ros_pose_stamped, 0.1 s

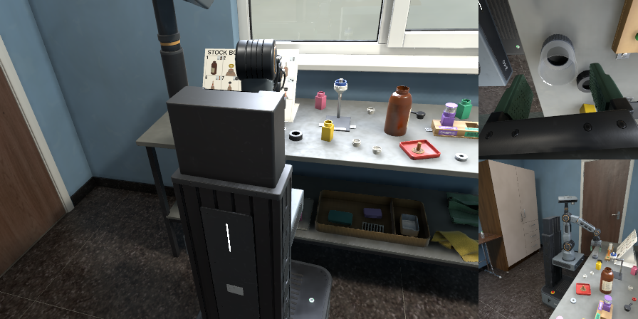R 351 48 97, 1 -1 -100, 99 17 1, 76. Base. Camera -761 -269 682, 78 32 -54, 34 -94 -7
pose: {position: {x: 0.3506, y: 0.0480, z: 0.0975}, orientation: {x: 0.644, y: 0.765, z: 0.000, w: 0.005}}
gripper: {position: 0.0762}
base: {forward: 0.0000, left: 0.0000, turn_left: 0.000}

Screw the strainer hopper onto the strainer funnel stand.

pose: {position: {x: 0.3505, y: 0.0481, z: 0.0954}, orientation: {x: 0.643, y: 0.766, z: 0.000, w: 0.004}}
